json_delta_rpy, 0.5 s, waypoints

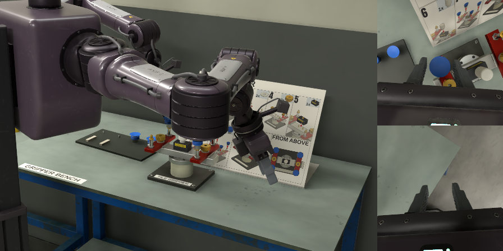R 393 -404 183, 37 -20 -91, -49 -87 0, 43. L 484 83 161, 39 -4 -92, -12 -99 -1, 48. Base. Camera -486 -1145 714, 61 71 -35, 77 -64 3

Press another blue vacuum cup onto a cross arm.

{"right": {"position": {"x": -0.1, "y": 0.0, "z": -0.5}, "rotation": {"roll": -0.1, "pitch": 0.0, "yaw": 0.0}}, "left": {"position": {"x": -0.9, "y": 1.1, "z": 19.5}, "rotation": {"roll": 0.3, "pitch": 0.1, "yaw": 0.0}, "grip": 0.48}, "base": {"forward": -0.1, "left": 0.0, "turn_left": 0.0}}
